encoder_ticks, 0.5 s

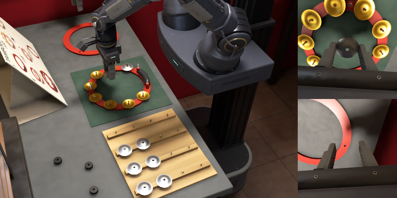R joints 20 27 -7 99 -21 47 -24, 430 -402 911, 0 0 -100, 21 -98 0, 44. L joints -14 46 14 104 -40 48 59, 427 35 886, 0 0 -100, 5 -100 0, 43. Torso joints 528. Camera 681 1041 1766, -27 -66 -70, -93 37 0
2270,2350,1973,3176,1811,2586,1772,44,1890,2571,2209,3229,1592,2590,2721,43,528

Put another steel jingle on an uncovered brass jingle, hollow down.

2271,2350,1973,3176,1811,2586,1772,44,1763,2652,2220,3157,1612,2614,2827,39,528
